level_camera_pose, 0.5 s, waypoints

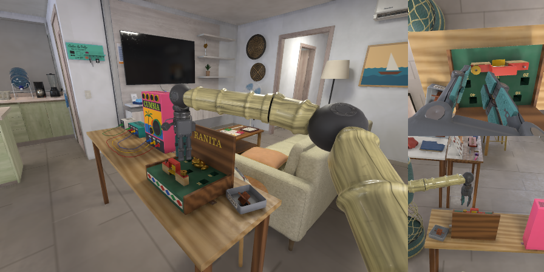R -84 295 693, 0 100 0, -35 0 94, 35. Base. Camera 432, 0 30 95, 100 0 0
R479574423500600500465500594035 B500500500

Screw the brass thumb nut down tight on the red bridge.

R481557419500600500465501594084
